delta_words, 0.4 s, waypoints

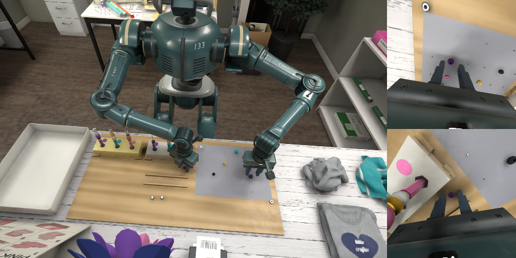R -13 824 465, 0 100 0, 84 0 -55, 28. L 267 791 427, 0 100 0, -100 0 6, 32. Base. Camera 1647, 3 77 64, 100 -3 0

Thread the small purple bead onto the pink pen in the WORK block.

R up 1 cw 1 close 19 L right 1 tipaway 0 B500500500
